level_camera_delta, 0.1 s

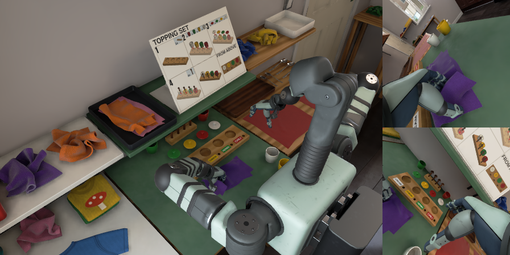R 280 886 983, 0 100 -1, -68 0 74, 81, tips 13 -11 103, 18 87 105, 3 90 106, -10 91 103. L 103 1153 855, 0 100 0, -74 0 -68, 59, tips 13 -4 105, 17 -75 105, 3 -75 105, -11 -75 102. Base. Camera 1165, -1 69 73, 100 1 0

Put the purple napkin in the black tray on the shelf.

R500500500500500500499t500500501i500501500m500499500r500500500 L499502499500500500499t500500500i500500500m500500500r500500500 B500500500
